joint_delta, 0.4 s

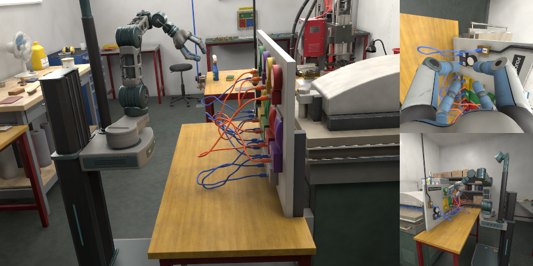R joints -78 -2 0 86 84 44 39, 398 399 1227, 72 1 -69, 50 -70 51, 45, tips 0 -32 158, 32 0 157, 0 32 158, -32 0 157. Torso joints 580. Base. Camera 524 -1461 1522, -8 93 -36, 100 6 -7

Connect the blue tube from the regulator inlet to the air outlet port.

R450562505487499500487501t500500500i500500500m500501500r500500500 B500500500
